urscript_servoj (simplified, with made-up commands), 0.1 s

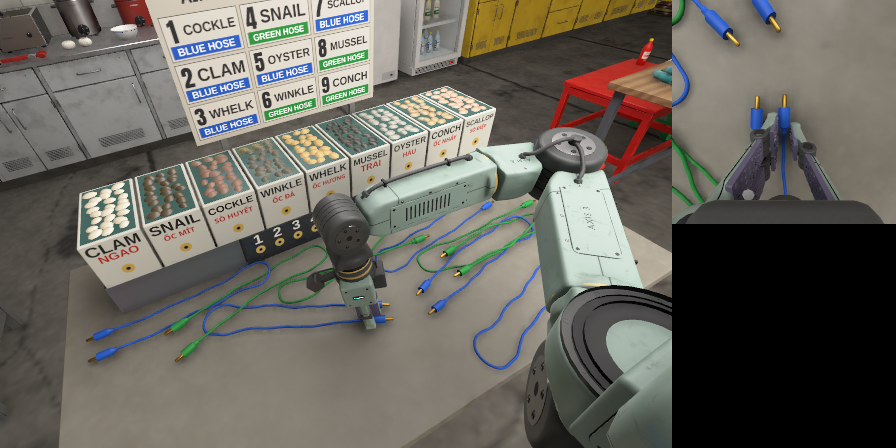R joints 51 97 -88 133 99 -96 -161, 546 59 21, -6 -16 -99, -89 45 -1, 14. Torso joints 615. Base. Camera 213 266 608, 68 -31 -67, -47 -88 -6
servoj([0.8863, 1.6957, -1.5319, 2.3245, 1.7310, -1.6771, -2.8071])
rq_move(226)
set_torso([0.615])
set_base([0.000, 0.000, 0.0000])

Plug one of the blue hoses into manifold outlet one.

servoj([0.8885, 1.7028, -1.5059, 2.3211, 1.7616, -1.6908, -2.8122])
rq_move(255)
